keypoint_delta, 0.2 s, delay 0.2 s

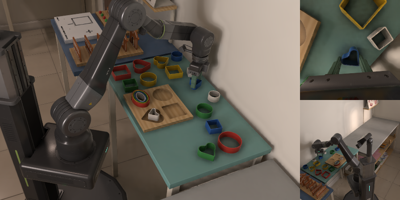R 243 851 1169, 0 100 0, 48 0 88, 50. Base. Camera 877, 3 64 77, 100 -4 0

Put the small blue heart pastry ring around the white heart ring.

R499483499505500506494500493
